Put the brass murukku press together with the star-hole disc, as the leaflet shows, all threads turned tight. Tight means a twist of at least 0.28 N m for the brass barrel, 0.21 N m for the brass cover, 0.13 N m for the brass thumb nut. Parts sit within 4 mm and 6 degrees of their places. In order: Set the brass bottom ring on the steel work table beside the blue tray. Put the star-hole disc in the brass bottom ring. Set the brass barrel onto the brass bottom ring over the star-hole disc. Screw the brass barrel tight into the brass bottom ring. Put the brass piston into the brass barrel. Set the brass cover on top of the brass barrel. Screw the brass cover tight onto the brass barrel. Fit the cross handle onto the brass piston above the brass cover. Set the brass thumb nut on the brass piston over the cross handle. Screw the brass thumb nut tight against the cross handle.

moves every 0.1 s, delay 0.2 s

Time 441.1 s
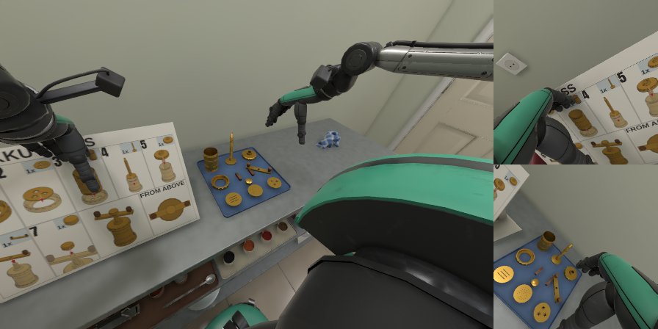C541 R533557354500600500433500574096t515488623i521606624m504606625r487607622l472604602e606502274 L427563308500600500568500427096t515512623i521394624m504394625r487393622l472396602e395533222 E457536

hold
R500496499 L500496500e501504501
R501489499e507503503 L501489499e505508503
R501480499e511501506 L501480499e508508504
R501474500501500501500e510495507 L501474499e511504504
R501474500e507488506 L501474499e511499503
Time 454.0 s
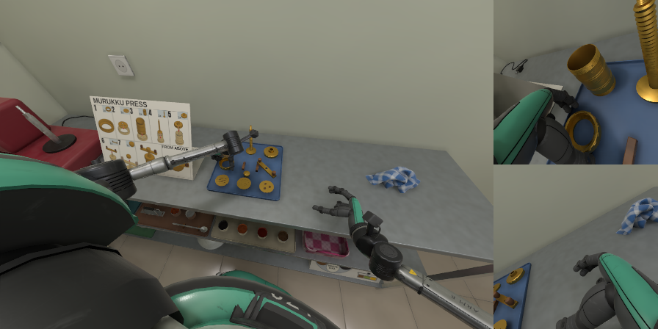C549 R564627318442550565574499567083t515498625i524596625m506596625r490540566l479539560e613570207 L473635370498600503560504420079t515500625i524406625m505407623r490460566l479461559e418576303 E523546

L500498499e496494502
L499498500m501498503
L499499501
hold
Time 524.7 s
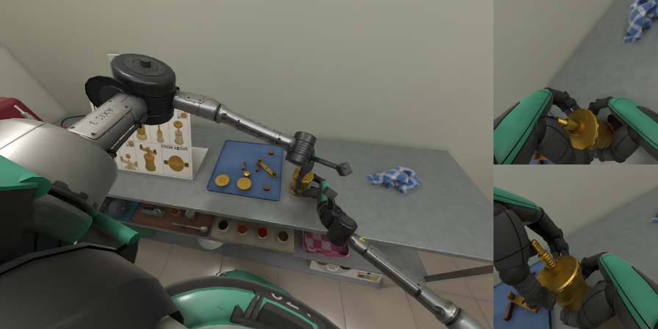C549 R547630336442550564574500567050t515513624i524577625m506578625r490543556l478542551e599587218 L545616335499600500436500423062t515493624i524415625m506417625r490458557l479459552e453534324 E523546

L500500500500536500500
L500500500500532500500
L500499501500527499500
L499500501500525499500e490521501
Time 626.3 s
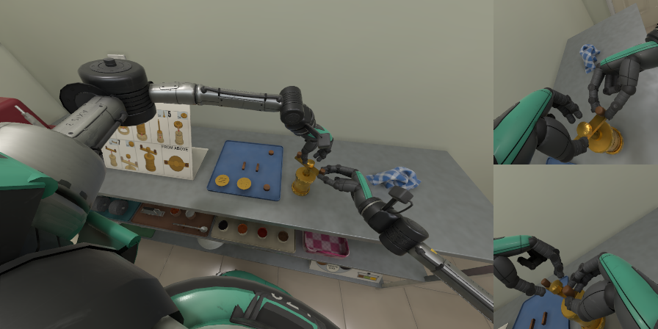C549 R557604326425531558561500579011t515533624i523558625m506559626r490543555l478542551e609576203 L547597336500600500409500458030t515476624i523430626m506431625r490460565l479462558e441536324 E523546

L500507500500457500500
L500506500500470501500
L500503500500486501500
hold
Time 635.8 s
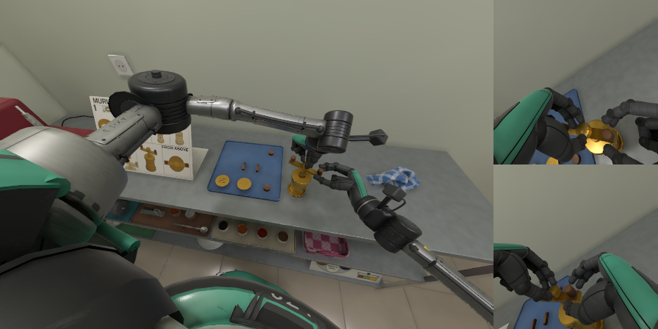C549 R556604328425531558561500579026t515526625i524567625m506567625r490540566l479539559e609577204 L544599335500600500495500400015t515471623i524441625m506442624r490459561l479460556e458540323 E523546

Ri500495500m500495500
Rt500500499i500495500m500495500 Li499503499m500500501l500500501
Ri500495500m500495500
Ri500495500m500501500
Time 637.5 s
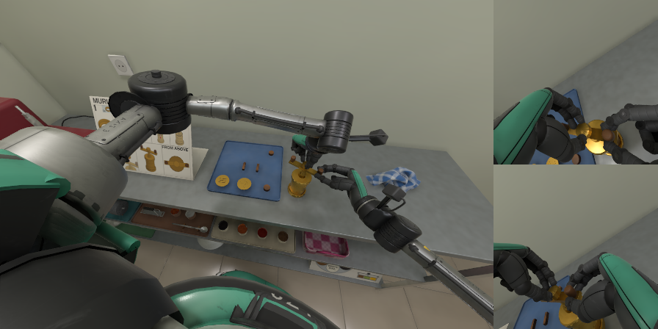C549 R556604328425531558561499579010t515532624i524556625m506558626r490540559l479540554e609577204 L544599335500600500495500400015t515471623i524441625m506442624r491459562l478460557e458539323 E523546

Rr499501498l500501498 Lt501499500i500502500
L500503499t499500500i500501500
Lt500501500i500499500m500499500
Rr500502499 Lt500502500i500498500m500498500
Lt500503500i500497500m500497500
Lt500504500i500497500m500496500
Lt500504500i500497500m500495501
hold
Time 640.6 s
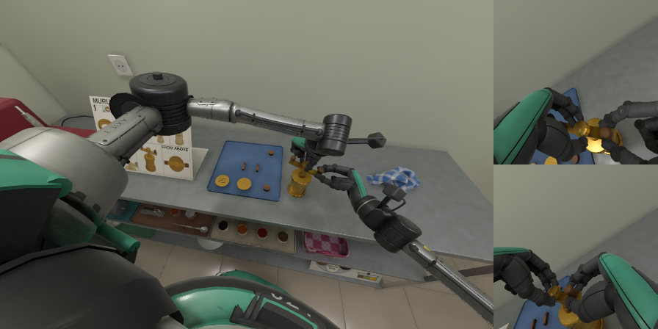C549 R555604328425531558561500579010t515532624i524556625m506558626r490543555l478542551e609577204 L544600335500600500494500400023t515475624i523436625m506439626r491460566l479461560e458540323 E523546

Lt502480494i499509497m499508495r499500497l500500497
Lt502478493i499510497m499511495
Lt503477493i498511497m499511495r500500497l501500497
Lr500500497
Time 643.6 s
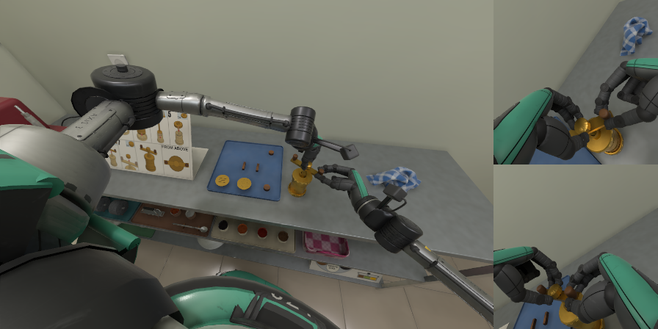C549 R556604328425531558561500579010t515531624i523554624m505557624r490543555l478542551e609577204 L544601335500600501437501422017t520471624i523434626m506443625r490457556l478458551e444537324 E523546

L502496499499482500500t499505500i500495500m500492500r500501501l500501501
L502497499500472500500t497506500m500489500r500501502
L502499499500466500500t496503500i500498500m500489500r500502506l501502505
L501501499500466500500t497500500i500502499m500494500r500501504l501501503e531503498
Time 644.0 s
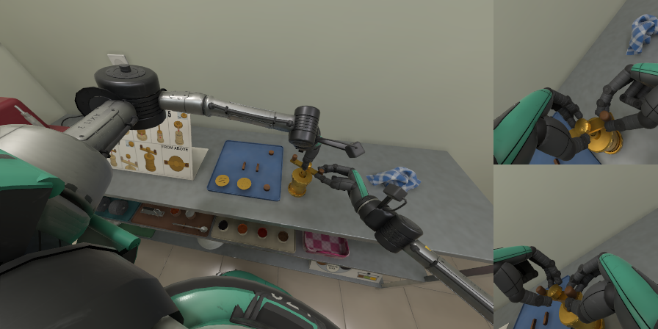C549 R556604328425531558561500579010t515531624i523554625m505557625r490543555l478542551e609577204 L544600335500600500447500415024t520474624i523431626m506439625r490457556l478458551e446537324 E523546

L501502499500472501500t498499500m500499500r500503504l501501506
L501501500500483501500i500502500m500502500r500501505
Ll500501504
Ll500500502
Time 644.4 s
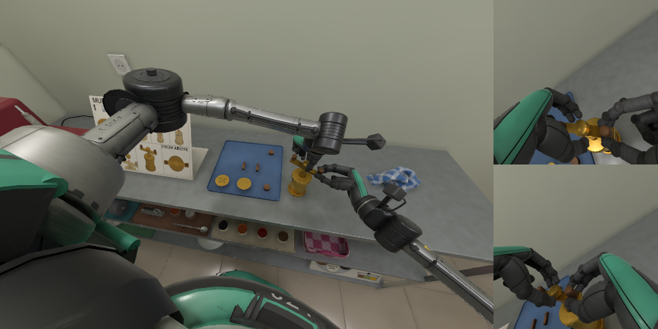C549 R555604328425531558561500579010t515531624i523555625m505557625r490543555l478542551e609577204 L544600335500600500489500401032t516476624i523430625m506429625r490459561l478460555e457539323 E523546

hold
Rt500523492i498492497m501490496 L500500500r500500501
Lt499497500i500505499m500503500
Lt499496500i500506499m500504500
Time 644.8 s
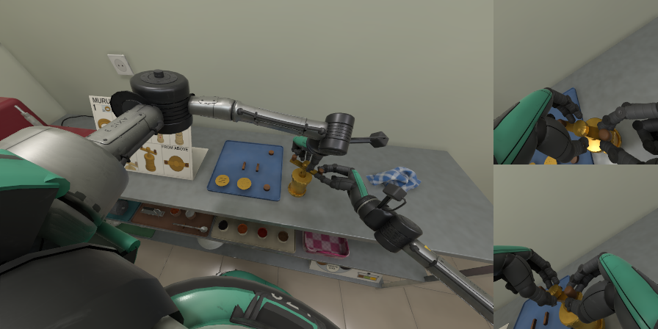C549 R555604328425531558561500579010t515531624i523555625m505557625r490543555l478542551e609577204 L545600335500600500495500400030t516476624i523431626m506431625r490460565l478461559e459539323 E523546

L500501500t500496500i500505500m500504500
Lt500496500i500504500m500504500
Lt500501500i500498500m500504500
Lm500504500
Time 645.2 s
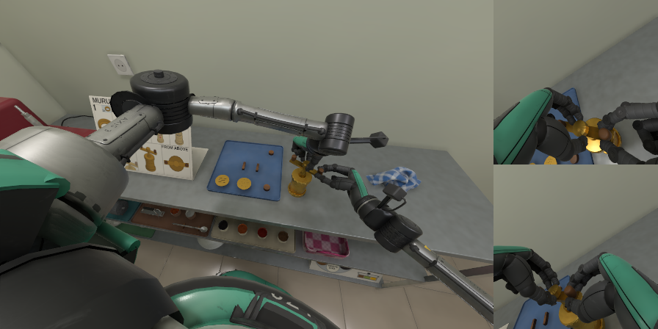C549 R555604328425531558561500579010t515532624i523555625m507558625r490543555l478542551e609577204 L545600335500600500495500400024t515473624i524435625m506434625r490460566l478461560e459539323 E523546

Lt500498500i500501500m501500500
Lt501485497i499508499m500505498r500500498l501500499
Lt502479494i499511497m500508496r500500497l501500497
Lt502483495i499508498m499507497
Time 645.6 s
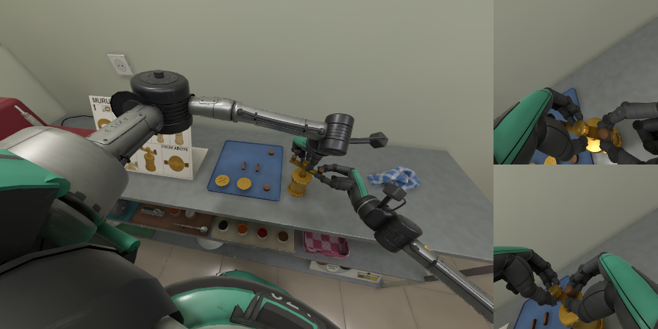C549 R555604328425531558561500579010t515532624i523555625m507558625r490543555l478542551e609577204 L545600335500600500495500400023t515474624i524434625m506437625r490460566l478461560e459540323 E523546

Lt502480494i499510497m499509496r500500497l501500497
Lt503477492i498511496m499510495r500500497
Li498512496l500500498
L500500501t504476492i498513496m500511496r500500497l500500498
L500500500501502500500t505473490i498514495m500512495l500500498
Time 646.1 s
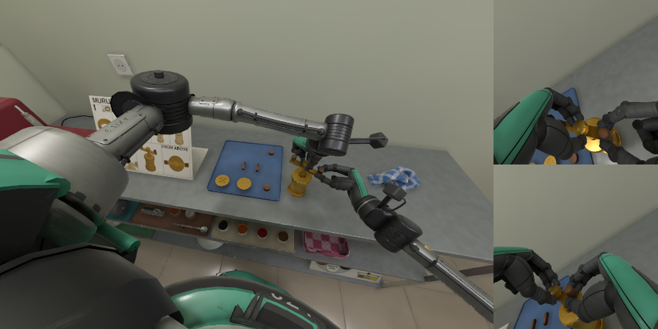C549 R555604328425531558561500579010t515532624i523555625m507558625r490543555l478542551e609577204 L544601335500600500495500400018t514471624i524437625m506438624r491460561l479461556e459540323 E523546

L500501500501508500500t505470488i497516495m500514495r500499497l500499498
L500501500500513500500t505468487i497516494m499514494l500499498
L500501501500515500500t504474491i498513496m499511496r499499498l500499498
L501502500500516500500t504471489i498515495m499511495r499499499
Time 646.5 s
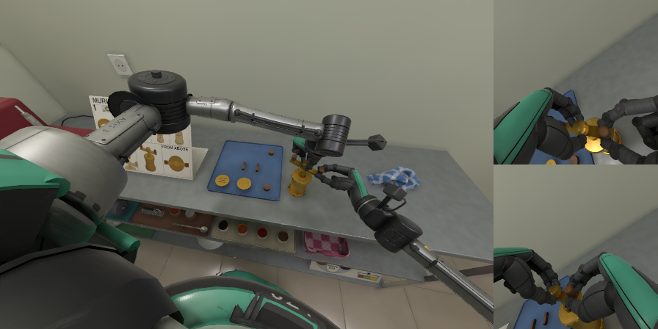C549 R556604328425531558561500579010t515532624i523556625m507558625r490543555l478542551e609577204 L544601335500600501487501401017t515470624i523438625m507439624r491460558l479460553e458539323 E523546

L501501500500516500500t503468486i498517493m499512494r499499499l500499499
L501501500500516500500t502466485i497518493m499512494r500499499
L501502500500516500500m500512494r500498499e487496501
L500501500500517500500i497520493
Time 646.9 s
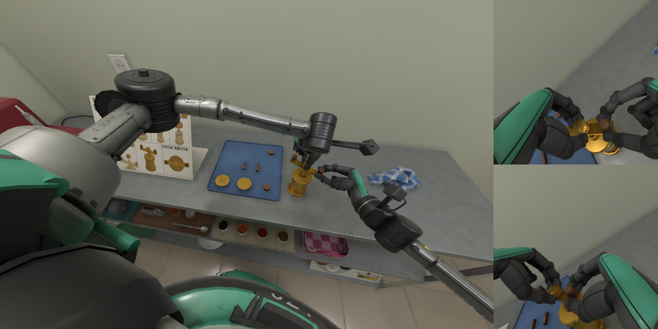C549 R556604328425531559561500579010t515532624i523555625m507558625r490543555l478542551e609577204 L545601335500600501465500406016t517470624i524437625m505441624r490459557l478459551e453539324 E523546

L500501500499517500500t500467486
L501501500499517500500
L501501499500516500500t497468486i497521492m500510495
L501501499500514500500
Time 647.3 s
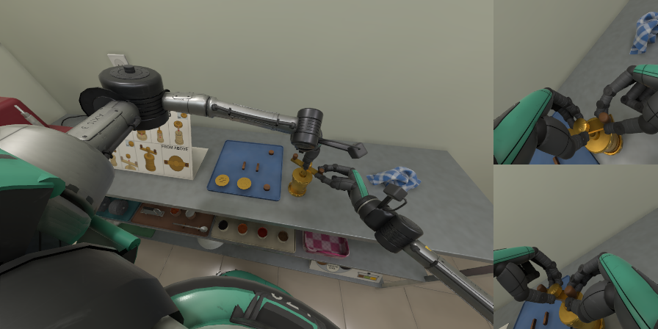C549 R556604328425531559561500579010t515532624i523555625m507558625r490543555l478542551e609577204 L544601335500600500445500417015t520469624i523436626m506442624r490457556l478459551e447538324 E523546

Ri499493497 L500501499500509500500t494469486i498522491
hold
hold
L501501498499501500500t493469486m499509496
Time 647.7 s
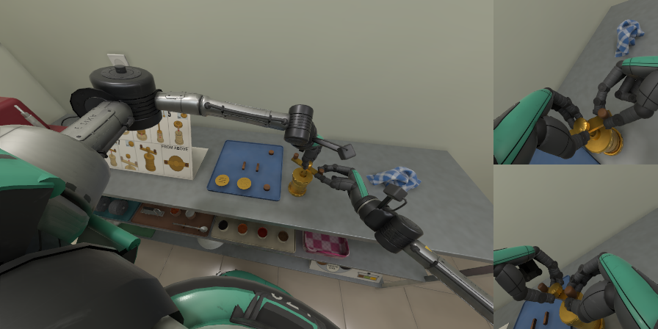C549 R555604327425531558561500579010t515531624i523554625m507557625r490543555l478542551e609577204 L544601335500600501432501426015t521469624i523435626m507442624r490457556l478459551e443537324 E523546

hold
hold
L500501498500503500500
Rt501523491i499494498 L500502498500506500500e498496500
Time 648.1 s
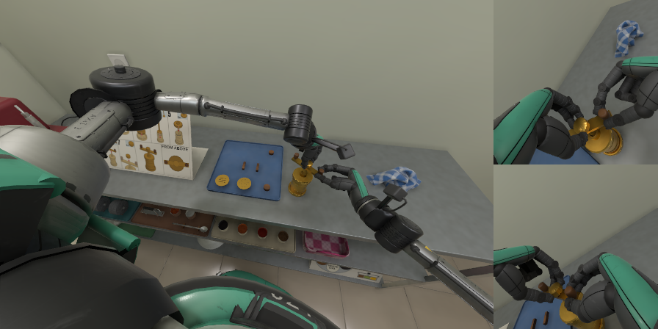C549 R555604327425531558561500579010t515531624i523554624m507557625r490543555l478542551e609577204 L545601335500600500432501427015t517468624i524435626m506442624r490457556l478459551e443538324 E523546

L500502498499508501500t495469486
L501502498499508501500
L501501498499508500500
L500501498500508500500
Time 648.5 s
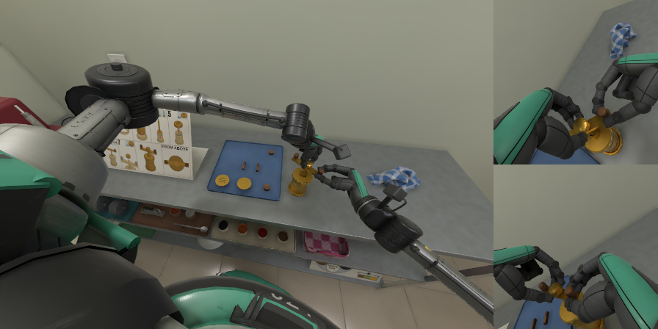C549 R555604327425531558561500579010t515531624i524554625m507557625r490543555l478542551e609577204 L544601335500600500427500432015t517468624i524434626m506442624r490457556l478459551e442536324 E523546

L500502498500506500500
Ri499496498
hold
Lt504474488i496525490m500506498
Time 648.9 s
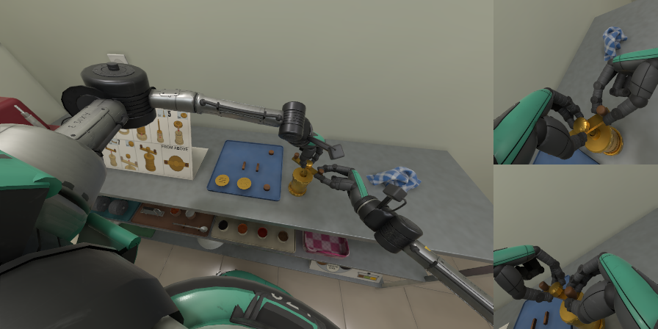C549 R555604327425531558561500579010t515531624i524553624m507557625r490543555l478542551e609577204 L545601335501600501422501438015t516468624i524434626m506442624r490457556l478459551e441536324 E523546

Rt502523492m498489494 Lt511481492i498512496m499511495
Ri499495499m498486493 Li499504500
L500499499m499515493
Lt507485493i498506498m500516493
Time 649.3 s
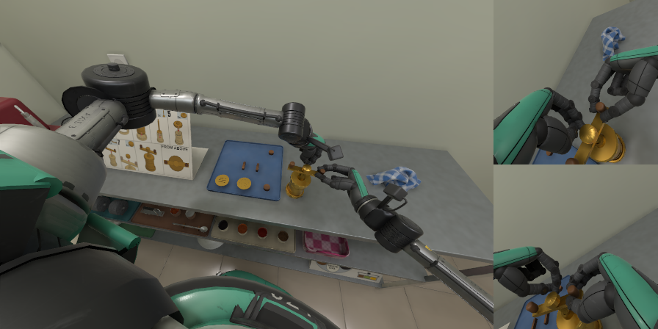C549 R555603327425531558561500579007t515534623i524553624m507559626r490543555l478542551e609577204 L545601335500600501421501438000t511449617i523453620m506443624r490457556l478459551e441537324 E523546

Lt507485492i498507497m500517492
Lt503512507i502490504m500501501r500503510l501502508
Lt503517506i502488504m498499500
Rm498485492 L500500500t503522505i502486503m497494499
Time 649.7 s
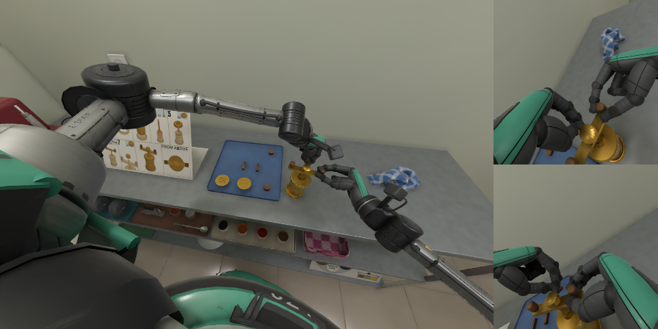C549 R555603328425531558561500579007t515534623i524553625m507559626r490543555l478542551e609577204 L545601335501600501421501439000t513449618i522453622m510443625r490457556l478459551e441536324 E523546

L501501502t503526504i501488501m500489499l500500502
L501501503t503526503i500489500m499490500
L502500504t504521501
L502497504t504517501m499498500
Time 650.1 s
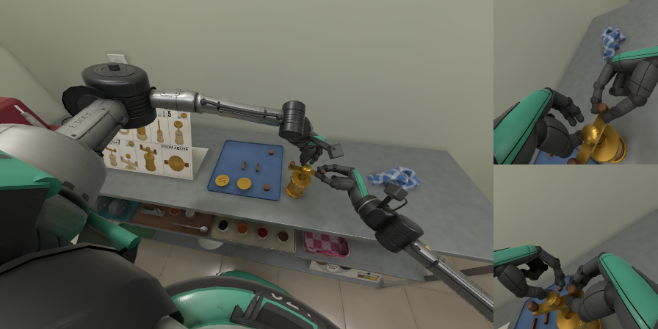C549 R555603328425531558561500579007t514534624i524553625m506559626r490543555l478542551e609577204 L545601336500600501421501439017t513468623i524437625m507434625r490460566l479461559e441536324 E523546

L501495503t504515501
L500488501
L500480501t500497500
L496475500t498491500
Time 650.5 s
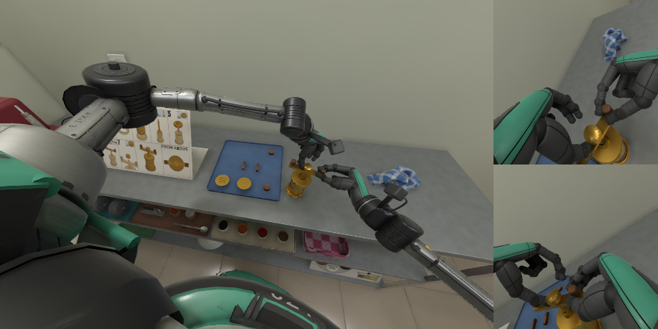C549 R555603328425531558561500579006t515535623i524553625m505558625r490543555l478542551e609577204 L545600337500600500421500439040t517486624i524431625m506431625r490460566l479461559e441536324 E523546

L491473499t498490500
L479474499e477486496
L468477499e467485493
L460479499e461490490
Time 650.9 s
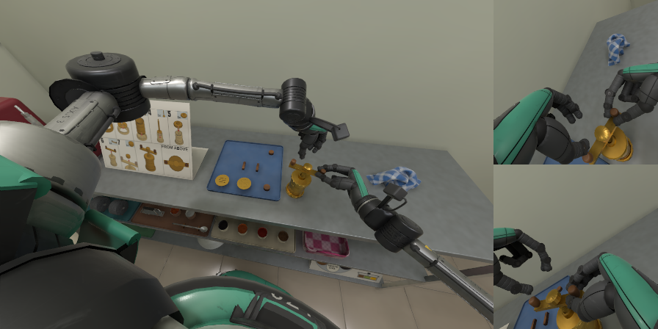C549 R555604328425531558561500579006t515535623i524553625m505558625r490543555l478542551e609577204 L543589337500600501421501438032t516478624i524431625m506431625r490460566l479461559e439532324 E523546

Rt500517494i499497499m500486493 L457482498e459494487
Rt500519493i499496498 L463485498
Rt500520492m499485492 L473488499
Rt500517494i499497499m499486493 L485494499
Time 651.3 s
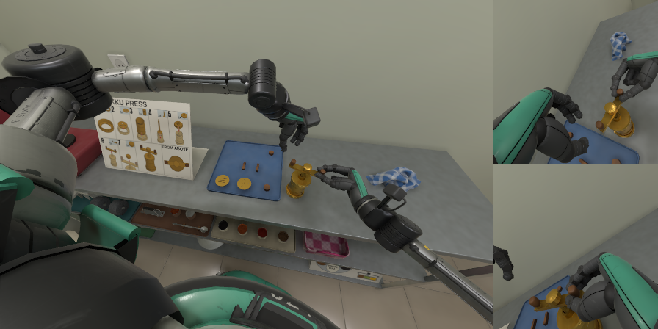C549 R556604328425531558561500579006t515535624i524553625m506558625r490543555l478542551e609577204 L526581337501600501421501438031t515476624i524431625m506431625r490460566l479461559e423528320 E523546

Rt500519493i499496499m499485493
Rt500520492m500485492
hold
Ri499496498
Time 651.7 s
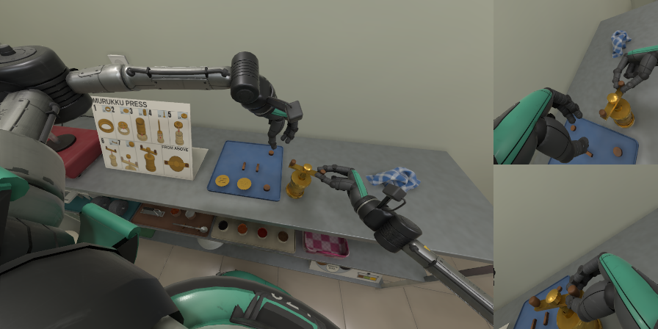C549 R556604328425531558561500579006t515535624i523553625m506558625r490543555l478542551e609577204 L521579337500600500421501438031t515476624i524431625m506431625r490460566l479461559e416528316 E523546

hold
Rt499511496i499498499m499491496
Rt500501500i500500501m500499500
Rt500499500i500501500m500501500
Rt500498500i500501500m500501500
Rt499498500i500502500m500502500
Rt499498500i500503500m500502500
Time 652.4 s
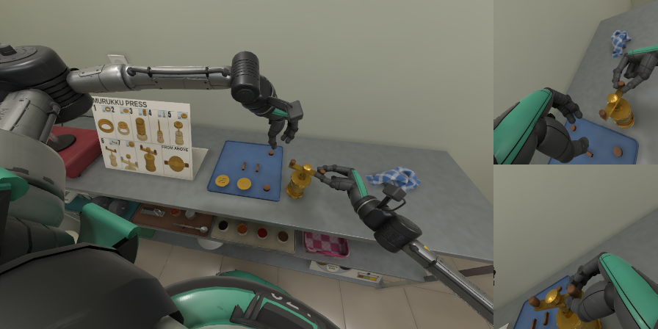C549 R555604328425531558561500579009t517533624i524554625m507560626r490543555l478542551e609577204 L521579337500600500421500438031t515476624i524431625m506431625r490460566l479461559e416528316 E523546

Rt499492500i501511500m499508500r500499502l500499501
Rt498486500i500516499m499512499r500498506l500498505
Rt499484500i499521499m499514499r500498504l500499504
Rt500491500i499513500m500510500r500497504l501498504
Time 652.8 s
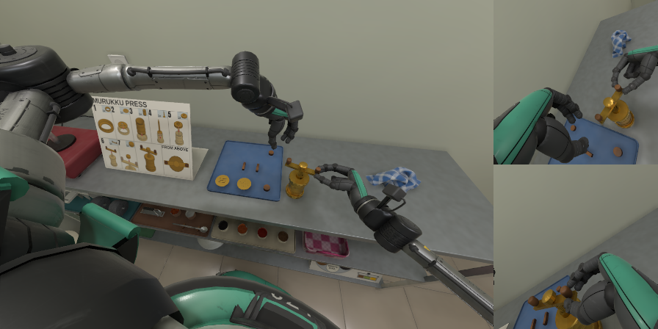C549 R556604328425531558561500579022t516527624i524562625m507565626r490543557l478541551e609577204 L521579337500600500421500438031t515476624i524431625m506431625r490460566l479461559e416528316 E523546

Rt500498500i500505500r500498504l501499504
Rl501499504
Rl500501503
Rr500500502l500500501
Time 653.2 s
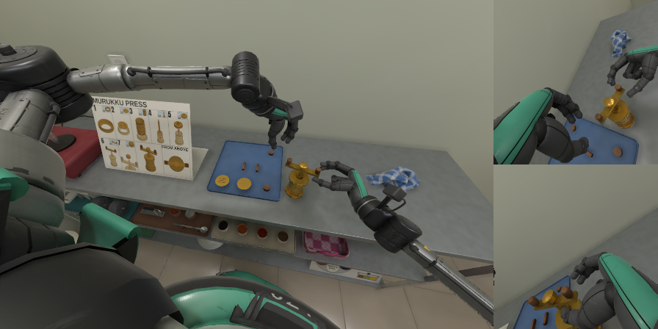C549 R556604328425531558561500579047t515516624i524578625m506577625r490539563l479539557e609577204 L521579337500600500421500438031t515476624i524431625m506431625r490460566l479461559e416528316 E523546

Rl500500501
Rr500501501
Rr500501501
hold
R504500497
R511500491
R518500486
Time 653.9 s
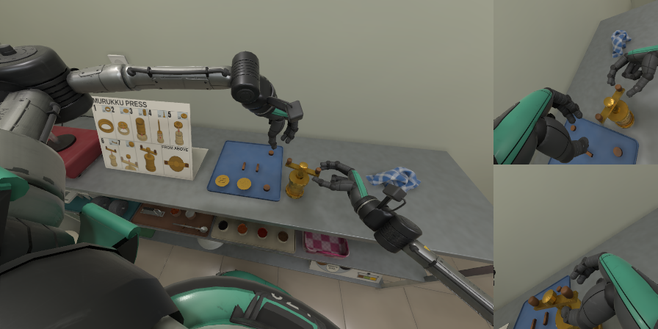C549 R556604328425531558561500579046t515516624i524577625m506577625r490540566l478539560e609577204 L521579337500600500421500438031t515476624i524431625m506431625r490460566l479461559e416528316 E523546

R522500483
R523500482
R523500482
R522500483
